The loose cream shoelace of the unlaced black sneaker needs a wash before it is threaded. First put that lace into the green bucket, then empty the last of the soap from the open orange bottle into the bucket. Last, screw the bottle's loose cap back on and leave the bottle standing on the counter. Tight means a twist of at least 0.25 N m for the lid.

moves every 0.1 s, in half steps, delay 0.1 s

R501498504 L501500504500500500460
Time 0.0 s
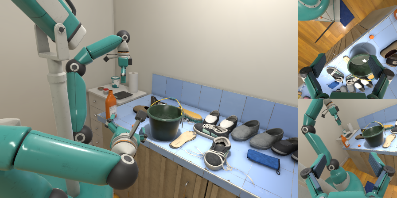C522 R488577379495507600591542502096e422553316 L470573495500600500490500600096e415553470

L514510502498496500460
L536526499494488501460
L559540498490478503460
L573550496488472502460
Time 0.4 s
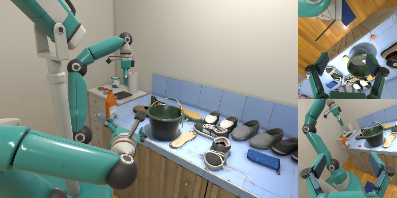C522 R487577379495507600591542502096e422553316 L475576494500600497484503599081e417553470

R504500503 L577556494486468500470
L580558492486466500500
L580556492486466500500
L580554492484466498500
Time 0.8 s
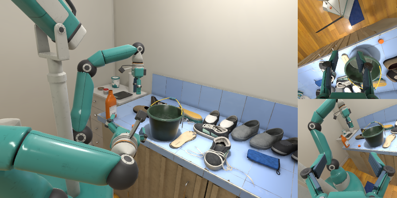C522 R488577379495507600591542502096e422553316 L492589492500599487461512591044e428553473

L578552492484466498500
L576550492484466498500
L574548490484466498500
L574548490484466500500
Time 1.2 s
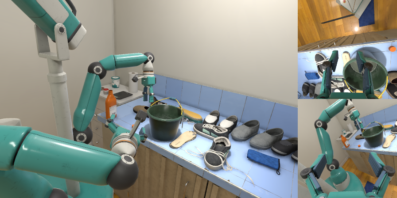C522 R488577379495507600591542502096e422553316 L509600490506597476439522576044e439556476

L574546490484466500500
L572544489484466500500
L572542489484466498500
L570542487484466500500
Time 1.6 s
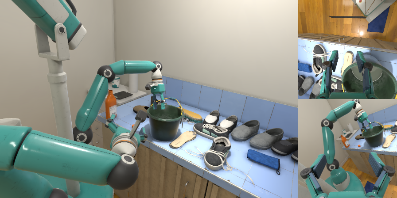C522 R488577379495507600591542502096e422553316 L524610487512594467422529555044e450561479

L570540487484466500500
L572540487484466500500
L570540487484466500500
L568538487482466502500
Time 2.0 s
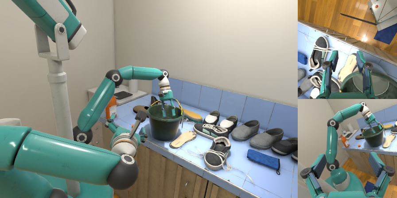C522 R488577379495507600591542502096e422553316 L540619484520589460411534530044e460566481

L568538487482466502500
L568538487482466502500
L566538487482468502500
L566536487482468502500
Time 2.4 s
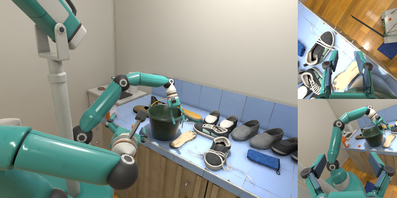C522 R488577379495507600591542502096e422553316 L554628480529584454406534502044e469573483

L566536489482466502500
L566536489482466502500
L564536488482468502500
L564534486482468502500
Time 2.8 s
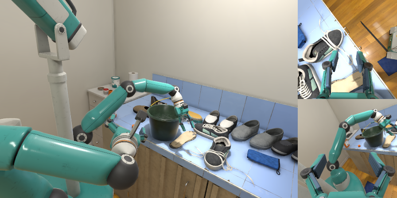C522 R488577379495507600591542502096e422553316 L568636477539578452408530474044e478581483

L566534489480468501500
L564534488480468501500
L564536488480468501500
L564534488480468501500
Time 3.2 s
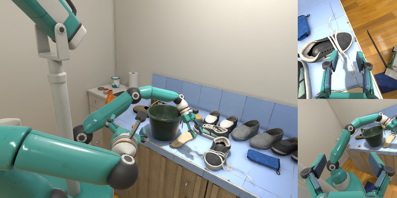C522 R488577379495507600591542502096e422553316 L582644474549572451417522449044e485590482

L564534488480470501500
L564534488478470499500
L562532488478470499500
L556530489480472499500
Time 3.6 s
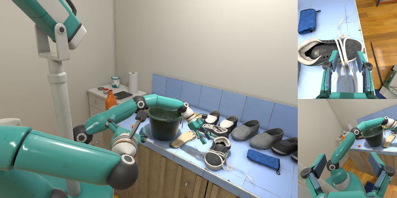C522 R488577379495507600591542502096e422553316 L596652471559565452430511429044e493601480

L547524492484476498500
L539520495486480498500
L531514498490486499500
L522510499492490497500
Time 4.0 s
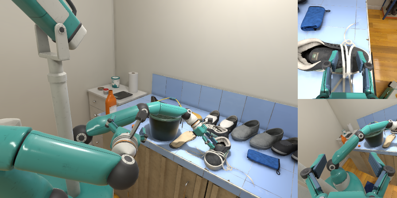C522 R488577379495507600591542502096e422553316 L605657469567559455443501418044e498611477

L512504500
hold
L502498502
hold
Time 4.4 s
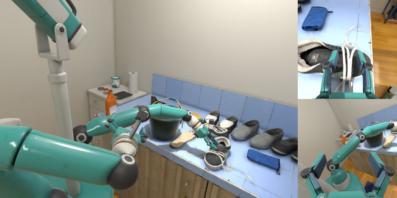C522 R488577379495507600591542502096e422553316 L607658468569557456446500416044e499614475

hold
L502502500
L502506498
L504508499500498500500
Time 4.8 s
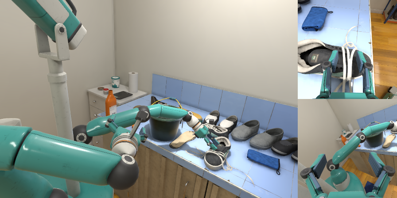C522 R488577379495507600591542502096e422553316 L608659468569557456446500416044e499615475

L504510499
L504510497
L504510497
L504510497
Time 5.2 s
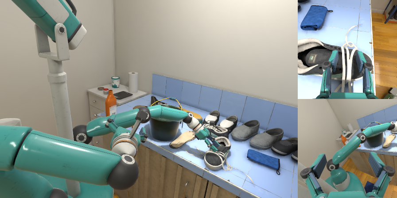C522 R488577379495507600591542502096e422553316 L609661467569557456447500416044e500616475

L502510498
L502508500
L502508500
L502510500
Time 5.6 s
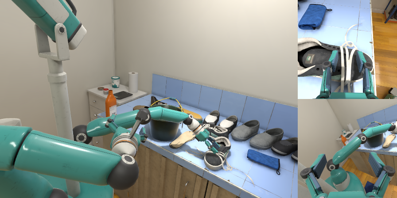C522 R488577379495507600591542502096e422553316 L609663466569557456446500416044e500617474

L502512500
L502512502
L502510502
L502508502
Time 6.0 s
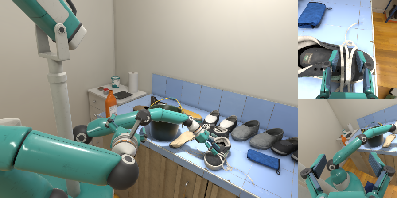C522 R488577379495507600591542502096e422553316 L609666466569557456446500416044e501619474

L500508502
L500508502
L500508502
L500512502
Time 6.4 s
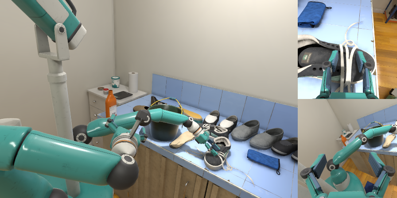C522 R488577379495507600591542502096e422553316 L609667466570557456447500415044e501620474

L502500502500500500500
L502500502500500502500
hold
hold
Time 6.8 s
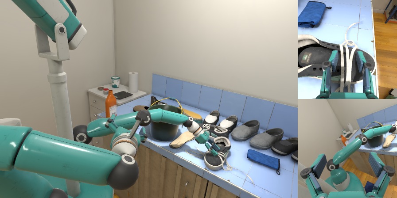C522 R488577379495507600591542502096e422553316 L610667466569557456447500415044e501620474

hold
hold
L500500502500500500460
L500500502500500500460
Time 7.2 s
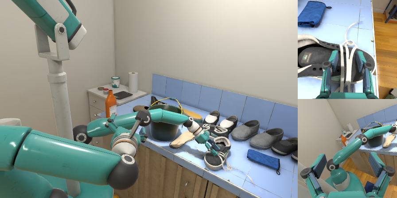C522 R488577379495507600591542502096e422553316 L610667466569557456447500415044e501621474

L500500502500500500460
L501502504500500500463
hold
hold
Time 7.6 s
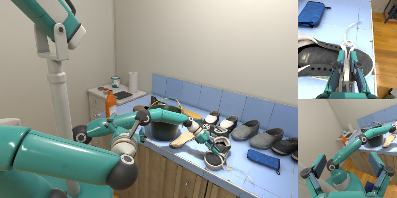C522 R488577379495507600591542502096e422553316 L609666466569557456447500415007e501620474

hold
hold
L500488502
L498470500
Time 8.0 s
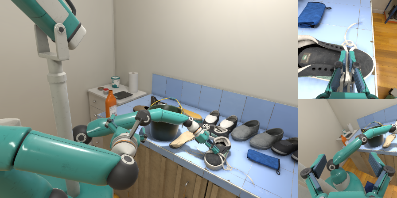C522 R488577379495507600591542502096e422553316 L609666466569557456447500415005e501620474

L496444497
L492428497
L488412500
L481404504500498500500
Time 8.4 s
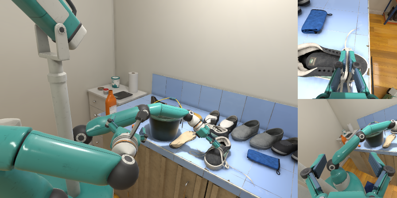C522 R488577379495507600591542502096e422553316 L608654465569557456447500415005e499612474

L476398511500496500500
L469400518500494500500
L465402524498494498500
L464402528500492498500
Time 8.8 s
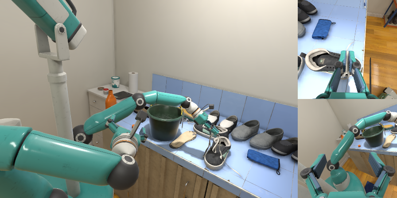C522 R488577379495507600591542502096e422553316 L602632468571557459450500413005e493596475

L464404530500492498500
L464404530501492496500
L464404530499490494500
L464404530499490494500
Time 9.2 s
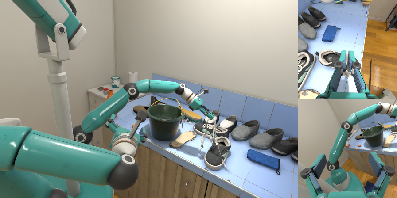C522 R488577379495507600591542502096e422553316 L594611473576555464456502410004e482582477

L464404530501490494500
L464402530501490492500
L466402530499488490500
L466404532500488488500
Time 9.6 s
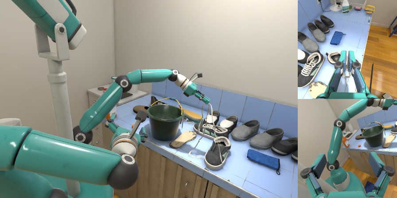C522 R488577379495507600591542502096e422553316 L586590479581550470463504407004e472572477

L464404532500488488500
L464404532500488488500
L466402530500488486500
L466402530500488486500
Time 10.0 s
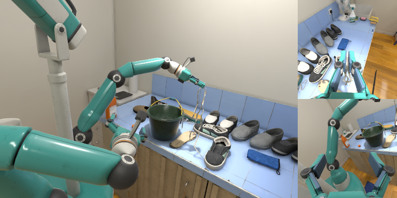C522 R488577379495507600591542502096e422553316 L578569485588542478472507404004e463566476

L464404530500488486500
L464404532498486484500
L463404534498486482500
L463406539498486482500
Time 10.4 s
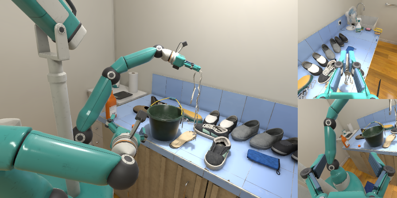C522 R488577379495507600591542502096e422553316 L570548491594532486483509402004e457562476

L460412547496484483500
L454418557496480485500
L449428564496478485500
L446438572496478487500
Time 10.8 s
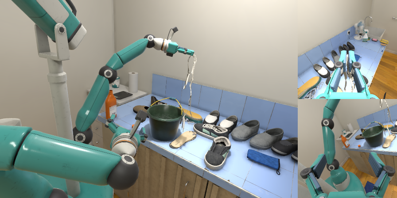C522 R488577379495507600591542502096e422553316 L560529501598520498497508400004e453560476

L445448580495476489500
L446460586495474491500
L446466588495474493500
L446470588497474494500
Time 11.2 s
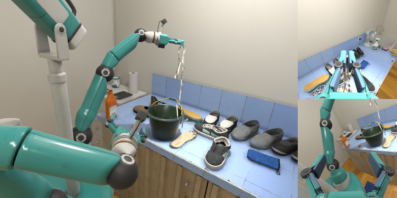C522 R488577379495507600591542502096e422553316 L548518518598512515515504401004e449559477

L453476579497476494500
L461480567497478494500
L471484555499482496500
L478488542499486496500
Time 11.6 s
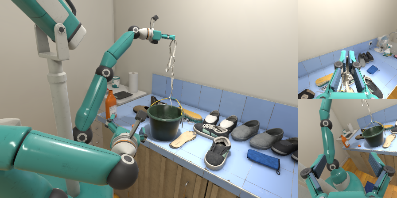C522 R488577379495507600591542502096e422553316 L538513533595508531531501405004e448560480

L489494525
hold
L501498504
hold
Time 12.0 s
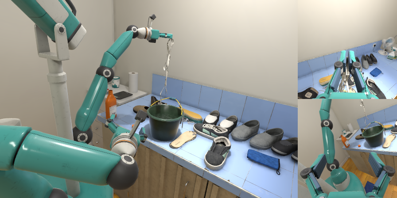C522 R488577379495507600591542502096e422553316 L535512536593507535535500407004e448561481

hold
hold
hold
hold
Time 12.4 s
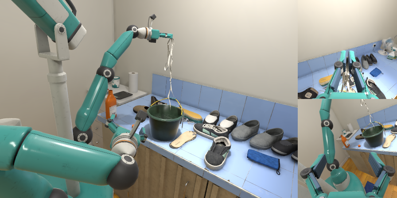C522 R488577379495507600591542502096e422553316 L535512536593507535535500406004e449561481

hold
hold
hold
hold
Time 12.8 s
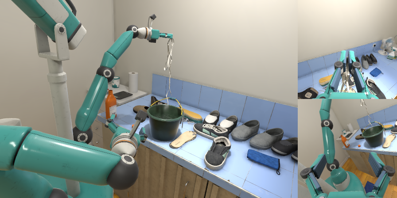C522 R488577379495507600591542502096e422553316 L535512536593507535535500406004e449561481

hold
hold
hold
hold
